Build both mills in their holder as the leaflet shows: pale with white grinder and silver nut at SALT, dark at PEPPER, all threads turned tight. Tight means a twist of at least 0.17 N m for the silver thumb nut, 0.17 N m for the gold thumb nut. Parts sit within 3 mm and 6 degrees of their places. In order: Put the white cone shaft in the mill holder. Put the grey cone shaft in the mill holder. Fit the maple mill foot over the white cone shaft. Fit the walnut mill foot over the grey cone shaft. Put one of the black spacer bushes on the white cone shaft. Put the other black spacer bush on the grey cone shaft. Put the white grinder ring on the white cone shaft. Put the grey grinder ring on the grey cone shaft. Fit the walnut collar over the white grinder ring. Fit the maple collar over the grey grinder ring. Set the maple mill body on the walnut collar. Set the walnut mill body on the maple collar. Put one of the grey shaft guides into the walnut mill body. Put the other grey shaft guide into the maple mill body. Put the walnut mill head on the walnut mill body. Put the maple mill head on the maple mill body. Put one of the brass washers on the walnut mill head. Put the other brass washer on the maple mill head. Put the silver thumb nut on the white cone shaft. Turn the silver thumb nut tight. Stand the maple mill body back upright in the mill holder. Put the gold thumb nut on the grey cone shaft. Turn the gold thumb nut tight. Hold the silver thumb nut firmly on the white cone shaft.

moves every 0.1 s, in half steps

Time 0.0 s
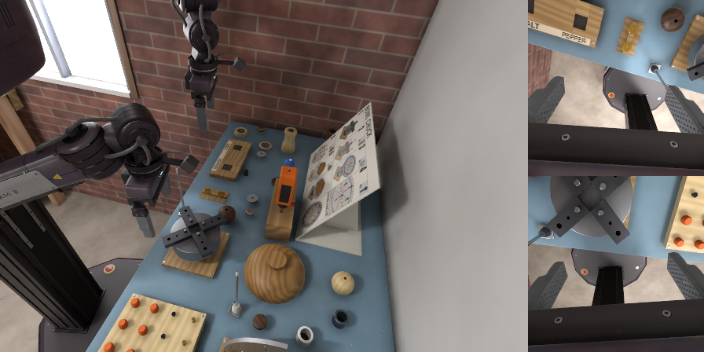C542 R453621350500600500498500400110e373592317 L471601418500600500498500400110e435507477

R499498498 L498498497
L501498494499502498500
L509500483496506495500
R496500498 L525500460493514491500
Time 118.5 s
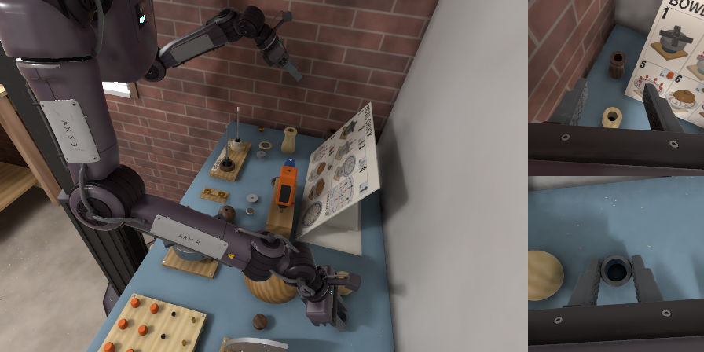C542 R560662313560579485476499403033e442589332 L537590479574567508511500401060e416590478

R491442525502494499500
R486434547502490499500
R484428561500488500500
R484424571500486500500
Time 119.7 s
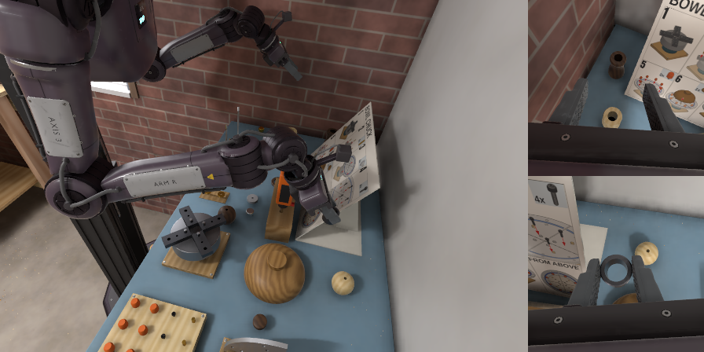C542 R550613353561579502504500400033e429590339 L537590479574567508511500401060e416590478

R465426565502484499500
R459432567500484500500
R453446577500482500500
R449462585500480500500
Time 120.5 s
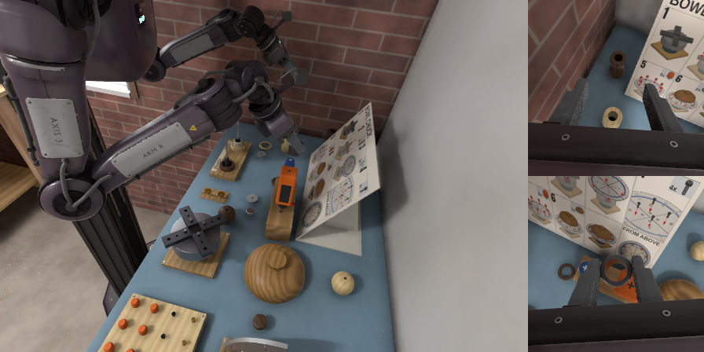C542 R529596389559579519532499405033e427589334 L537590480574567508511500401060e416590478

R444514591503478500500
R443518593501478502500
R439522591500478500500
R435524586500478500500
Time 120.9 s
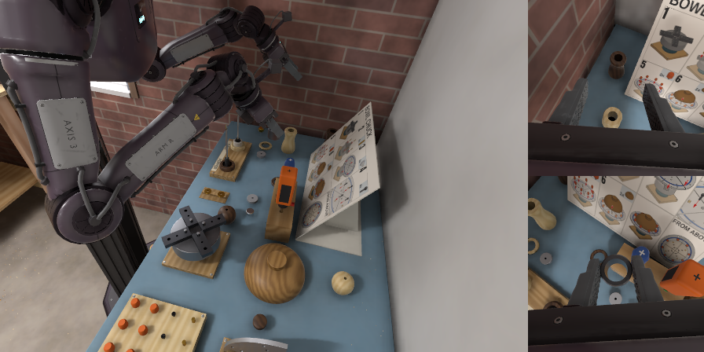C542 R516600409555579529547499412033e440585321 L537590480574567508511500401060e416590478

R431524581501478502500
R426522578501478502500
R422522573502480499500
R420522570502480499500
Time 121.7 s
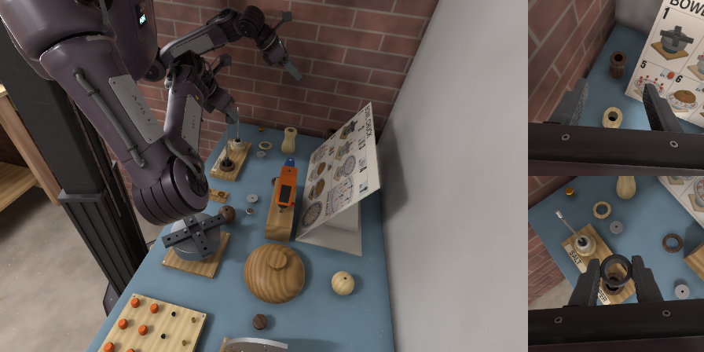C542 R485609440544579544571500429033e473577327 L537590480574567508511500401060e416590478

R477506516
R491502502500498500500
hold
hold
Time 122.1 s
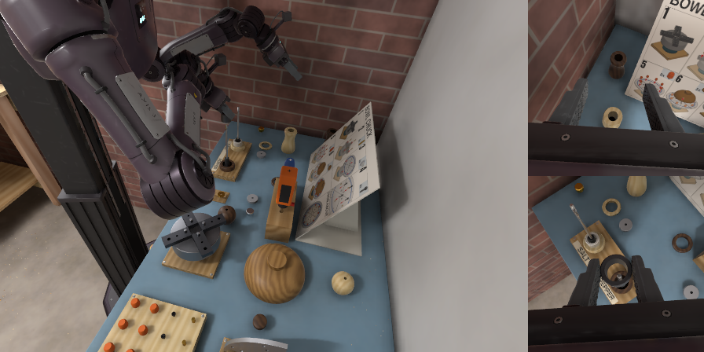C542 R482610442543579544572500431033e474577329 L537590480574567508511500401060e416590478

hold
R499518498
R499542496
R499568496
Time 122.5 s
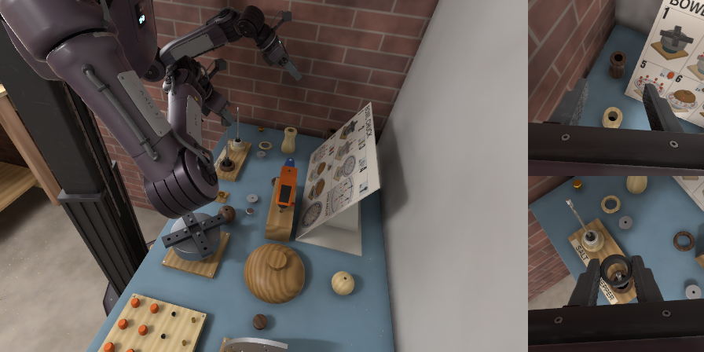C542 R482615442543579544572500431033e476575329 L537590480574567508511500401060e416590478

R499588496e540474512
R498598497e532482521
R499600498
R496598498
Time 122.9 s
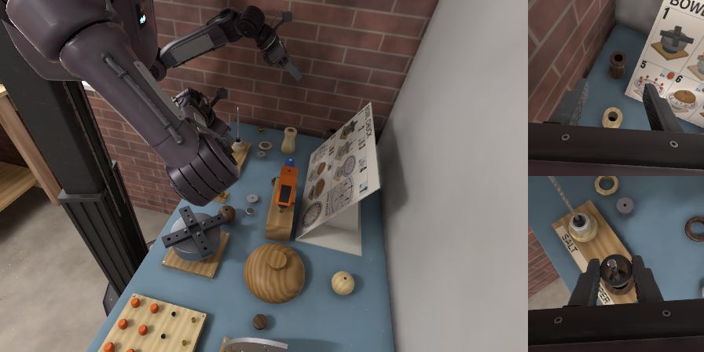C542 R483637442543579544572499431033e483572333 L537590480574567508511500401060e416590478

R495590496
R495568496
R498546497
R498530497
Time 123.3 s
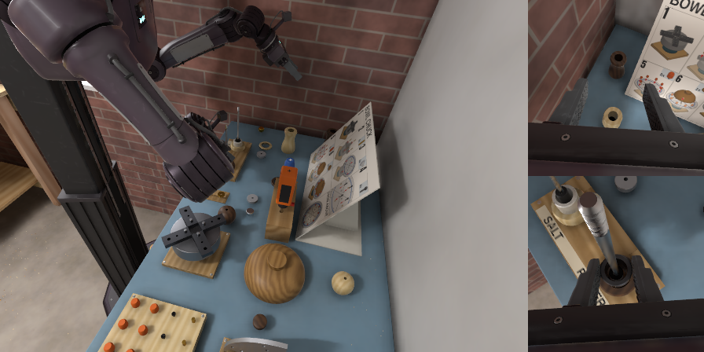C542 R483653442543579544572500431033e480575337 L537590480574567508511500401060e416590478

R499520498e500502510
R499516498
R499512498
R496506498
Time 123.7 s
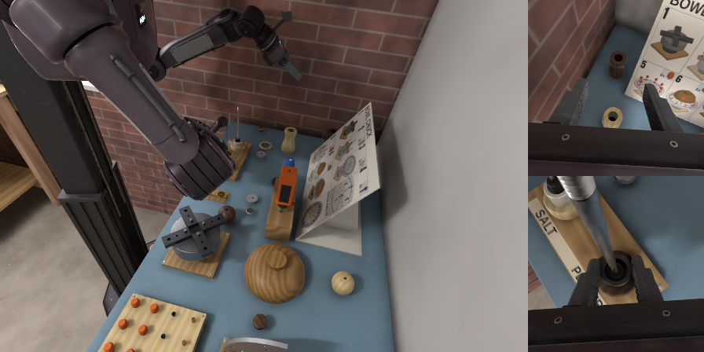C542 R483657442543579544572500431033e480575339 L537590480574567508511500401060e416590478

hold
hold
hold
R499500498500500500517
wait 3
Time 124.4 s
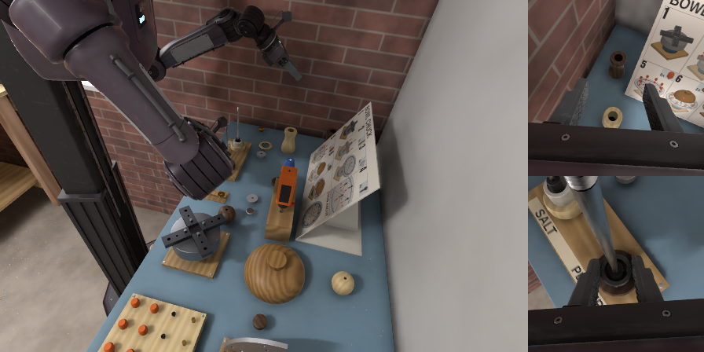C542 R483657442543579544572500431035e480575339 L537590480574567508511500401060e416590478

hold
hold
hold
hold
R492494493 L497504492500506500509
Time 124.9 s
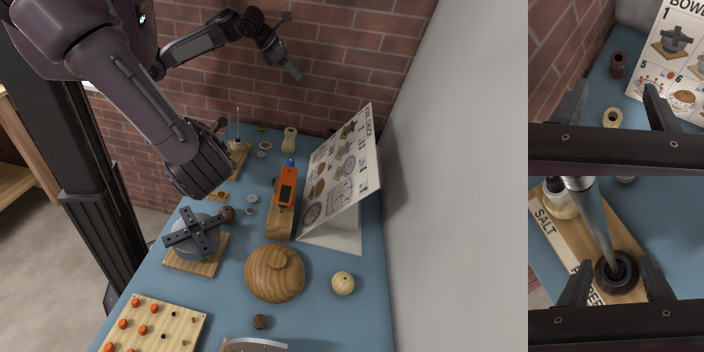C542 R482657441543579544572500431050e480575339 L537590480574567508510500401060e416590478

R485484484 L498516481501516502500
R475472474 L497528470500524503500
R466460463 L495536464500530503500
R465458461 L494542459500534503500
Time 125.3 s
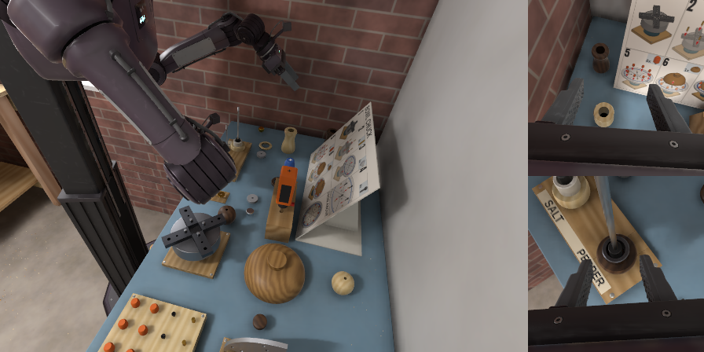C542 R476650435543579544572500431050e482573335 L536597473572569493490500400069e418591470

R471468469 L494544459501534504500
R484482482 L493544462501534504500
R492492493 L492544463501534504500
L492542463500534503500
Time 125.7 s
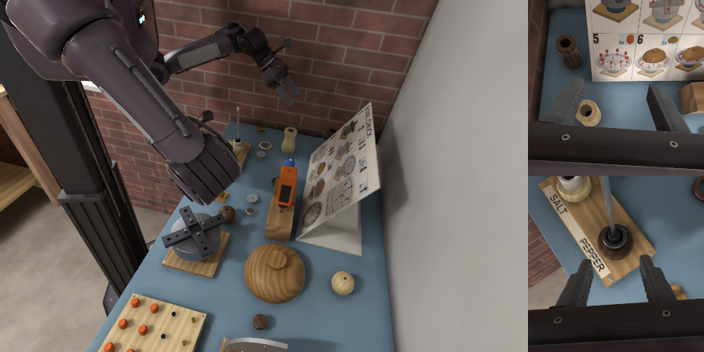C542 R474647432543579544572500431050e483571333 L535608464566571475465500406069e420591471

L491542462501534502500
L491542462502534503500
R498500497 L491542462502536503500
L492544463502536503500
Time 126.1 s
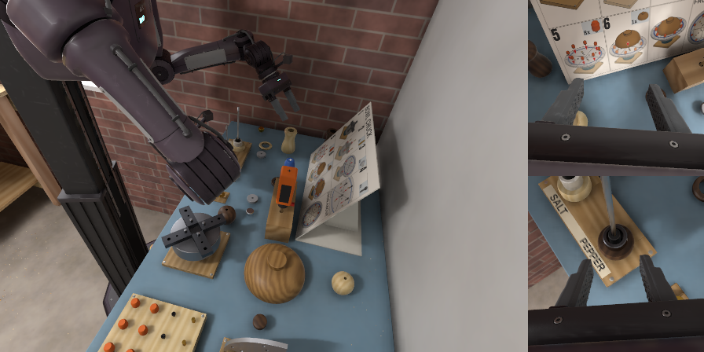C542 R473647432543579544572500431050e483571333 L534618456556573459441500419069e423590475

L492542463502534503500
L489542463502534503500e526490533
L489542463502534503500e528486546
L490542465502534503500e534486544
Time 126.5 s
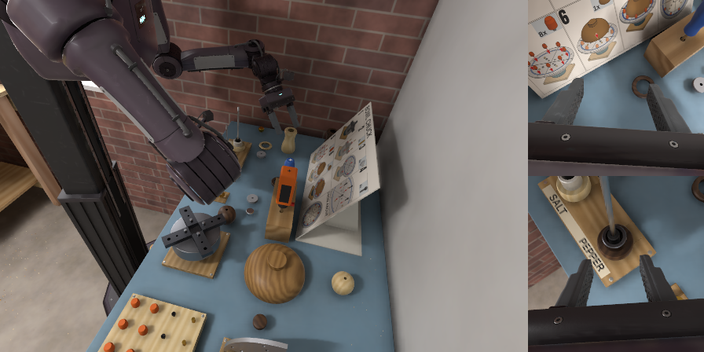C542 R474647432543579544572500431050e483571333 L532628448541575448422500438069e429588482

L489544466504534502500e539486531
L489542466503534500500e542486521
L490542465503534500500e546484520
L489542466504534502500e551484514
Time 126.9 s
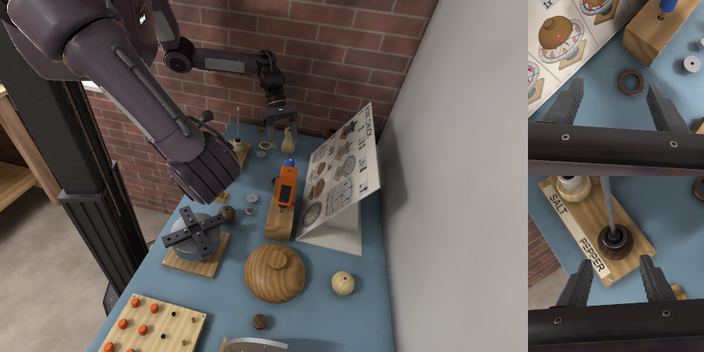C542 R474647432543579544572500431050e484571333 L530638441526576441408500461069e437585488

L488542469504534502500
L489542466503534500500
L490542465503534500500
L490538470504532502500
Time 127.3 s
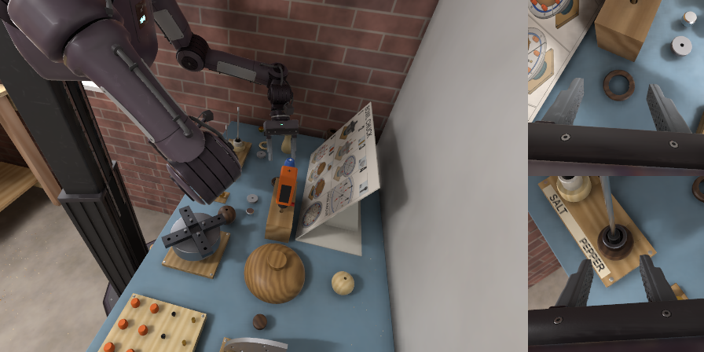C542 R474647432543579544572500431050e484571333 L528648434508578438401500487069e449582487

L490532475503526500500
L492522483503518500500
L497508492502508499500
hold
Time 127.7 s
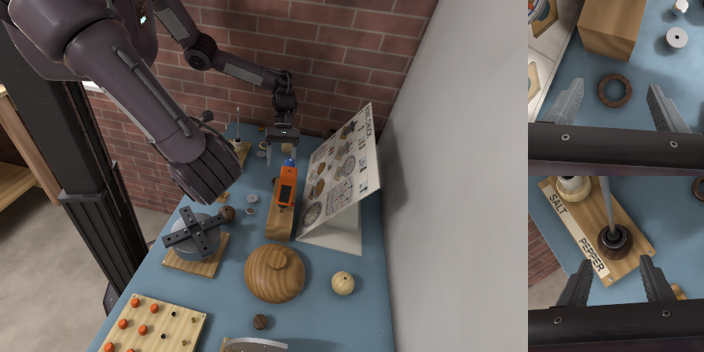C542 R474647432543579544572500431050e484571333 L528652431502578438400500498069e456580484

L496498501
hold
hold
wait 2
R499500498 L501500494
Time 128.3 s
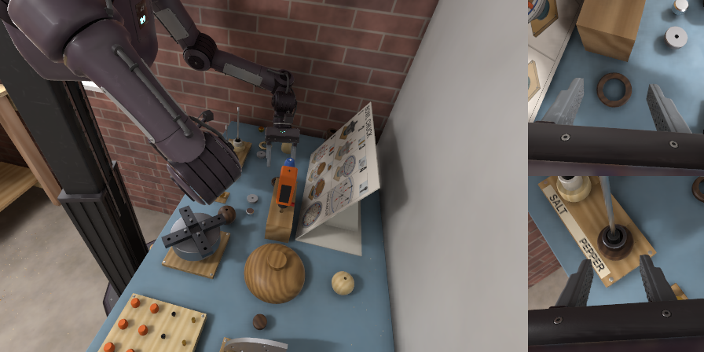C542 R474647432543579544572500431050e484571333 L527652431502579438400500498069e455580484

hold
hold
hold
L498514497
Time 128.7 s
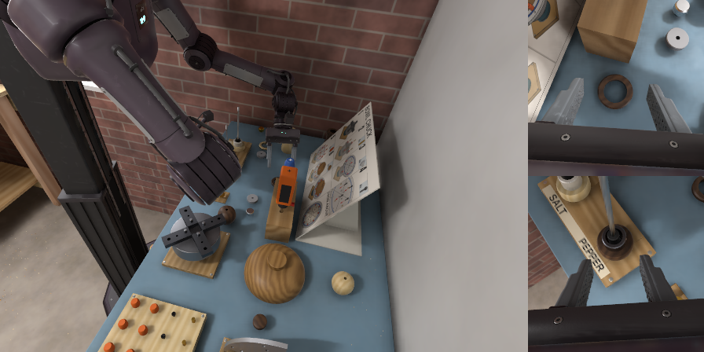C542 R474647432543579544572500431050e483571333 L528652430502579438400500498069e456580484

L496530495
L495542491
L497548490
L499540488
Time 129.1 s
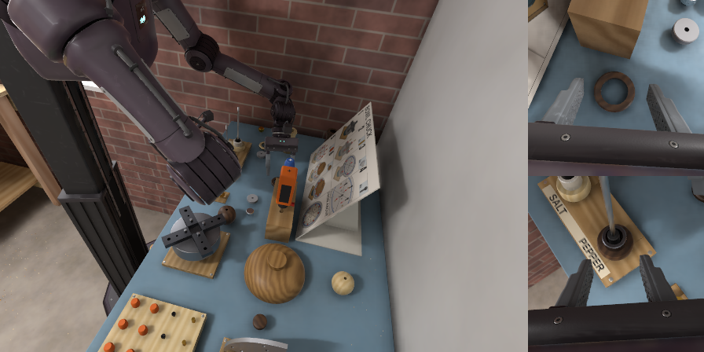C542 R474647432543579544572500431050e483571333 L527661429501578438400500498069e458580481

L498528491502500499494
L497516492
L496508495
L499502496
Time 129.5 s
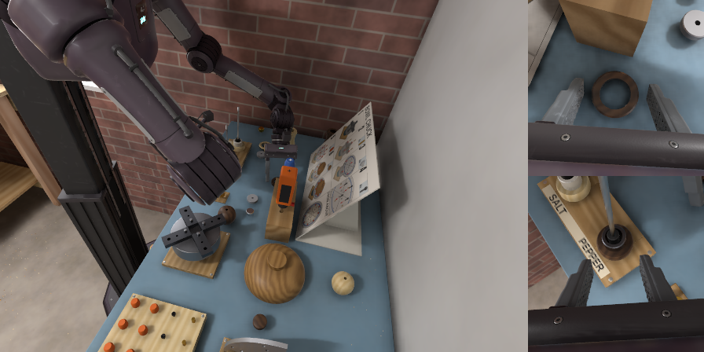C542 R474647432543579544572500431050e483571333 L527666427502579438400500498069e459579479

L499500498
L497498500500500500494
L497498500
L497498500500500500494
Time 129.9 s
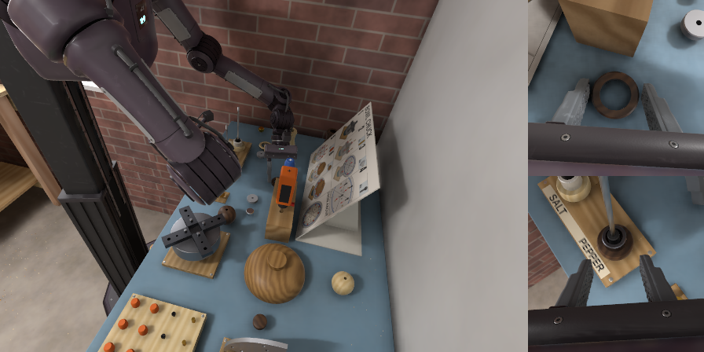C542 R474647432543579544572500431050e484571333 L527666427502579438400500498057e460579479

hold
L499498498500500500494
hold
L497498500500500500494
